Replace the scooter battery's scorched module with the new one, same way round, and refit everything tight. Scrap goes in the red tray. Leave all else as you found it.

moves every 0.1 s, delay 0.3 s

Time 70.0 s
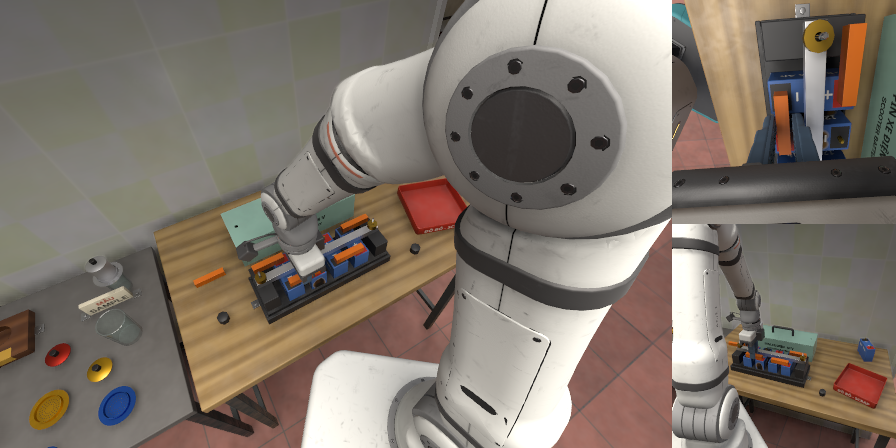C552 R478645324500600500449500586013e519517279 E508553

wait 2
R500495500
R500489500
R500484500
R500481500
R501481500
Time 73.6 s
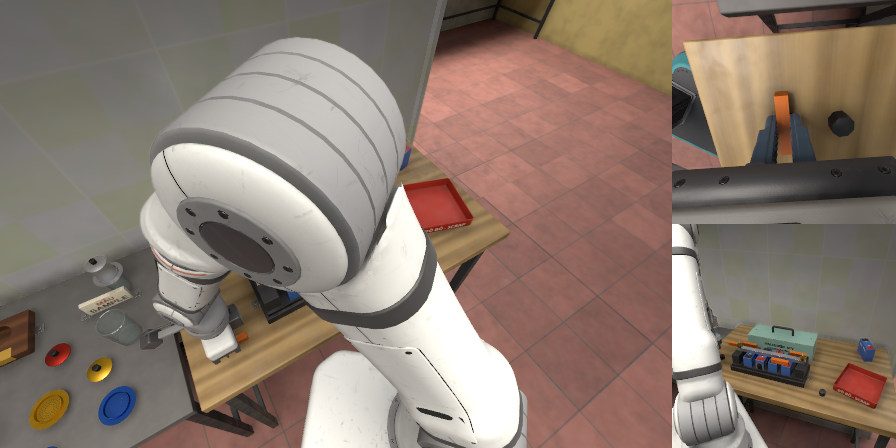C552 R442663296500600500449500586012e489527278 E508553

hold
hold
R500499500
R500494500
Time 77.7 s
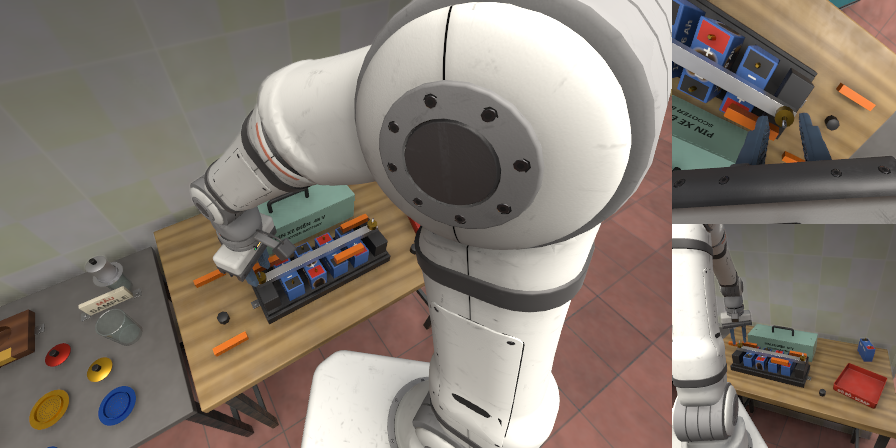C552 R457639321501600500459500409031e511518278 E508553

hold
hold
hold
hold
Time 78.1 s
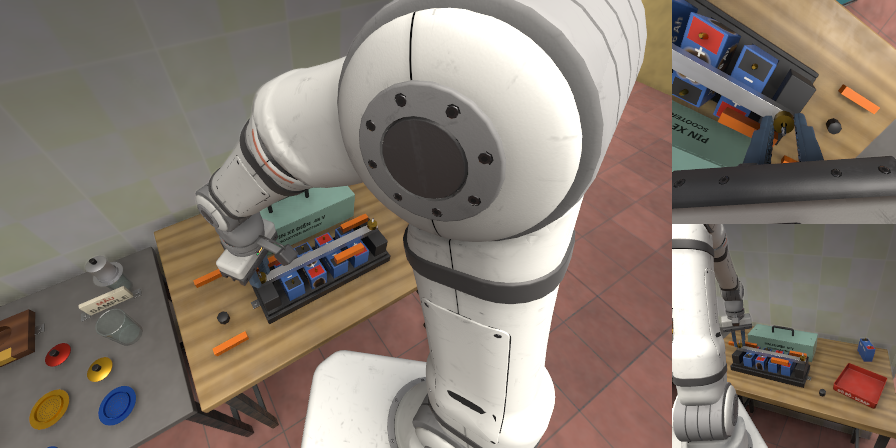C552 R457641321500600500459500409021e510519280 E508553

hold
R500500500501477500500
R500500500501454500500
R500500500501445499500
R500500501501445499500
R500500501501444500500
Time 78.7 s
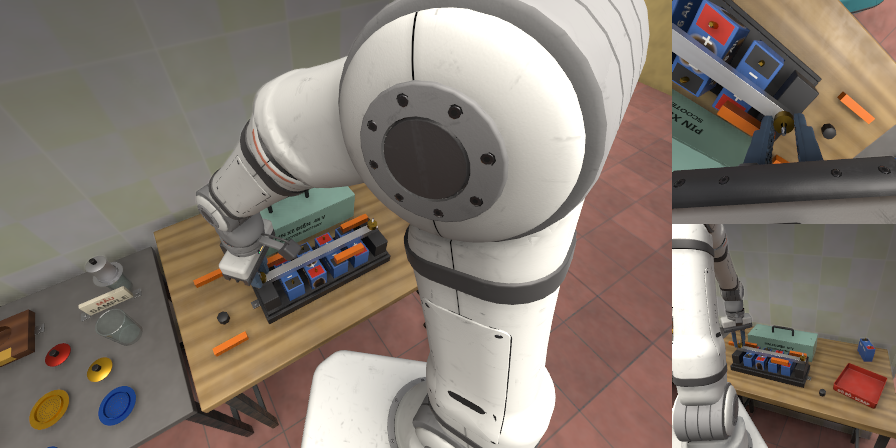C552 R457641321500600500491500400021e510519280 E508553

R500500501501444500500
R500500501501445500500
R500500501501445500500
R500500501501444500500
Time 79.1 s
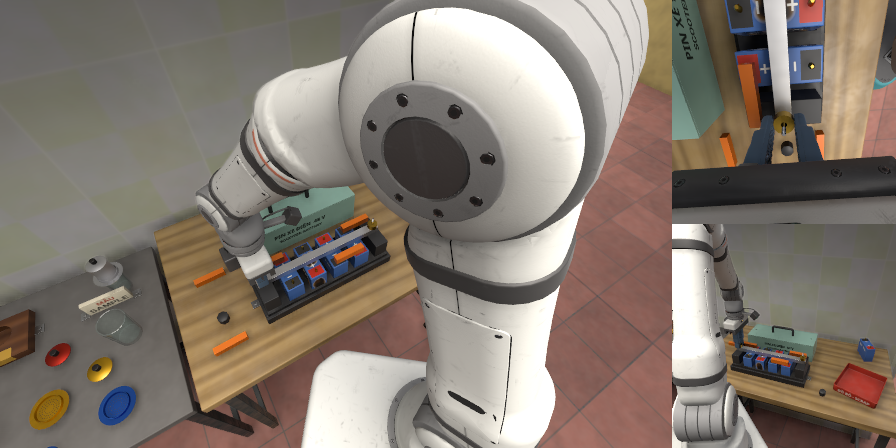C552 R457641321500600500559500419021e510519280 E508553

R500500501501444500500
R500500501501445500500
R500500501501445500500
R500500501501444500500
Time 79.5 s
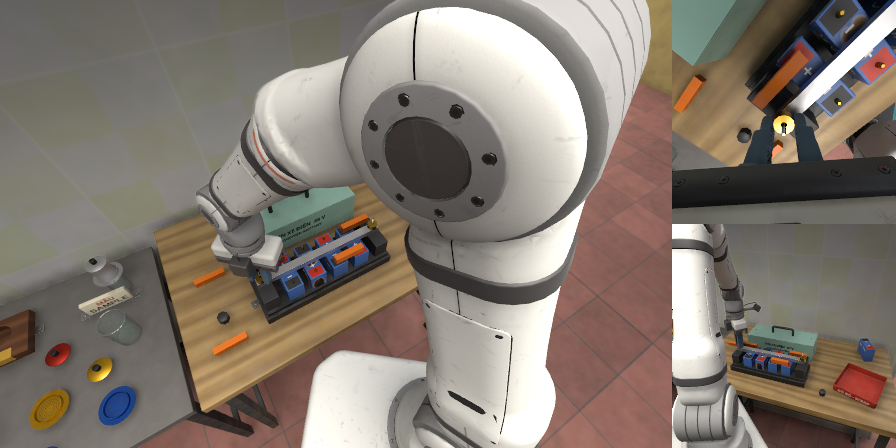C552 R457641321500600500599500489021e510519280 E508553

R499500501500444500500
R499500501500444500500
R499500501501444500500
R499500501501445500500
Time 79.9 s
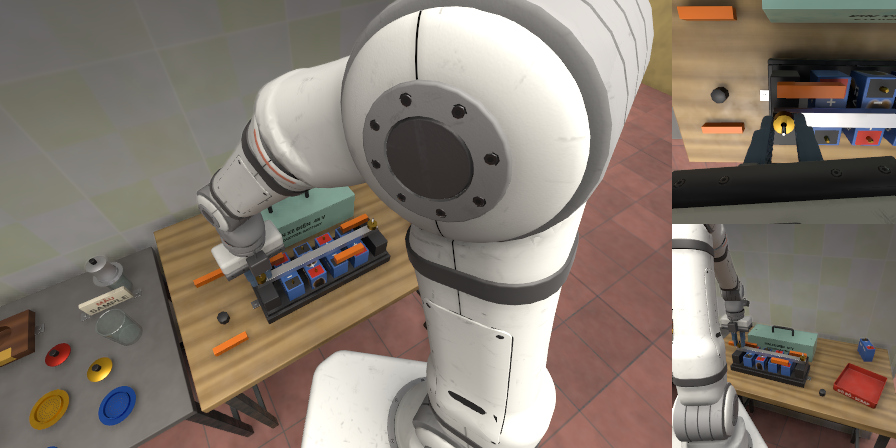C552 R457641321500600500575501566021e510519280 E508553

R499500501501445500500
R499500501501444500500
R499500500501444500500
R499500500501445500500
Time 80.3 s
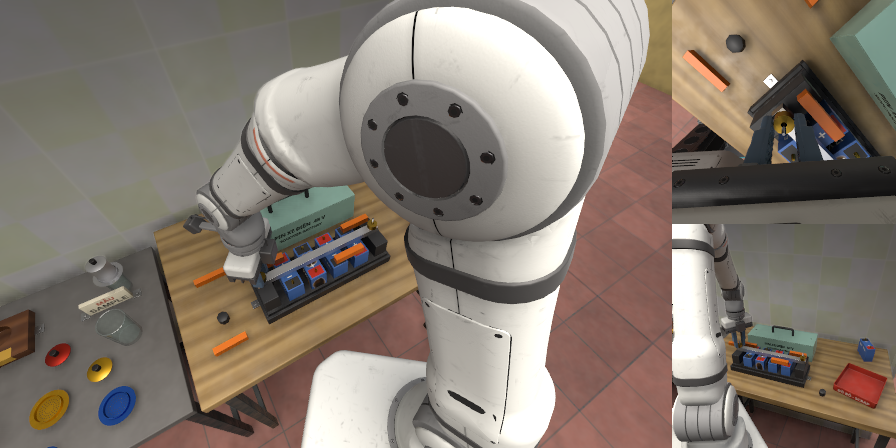C552 R457641321500600499503501600021e510519280 E508553

R499500500501445500500
R499500500501444500500
R499500500500444500500
R499500500500444500500
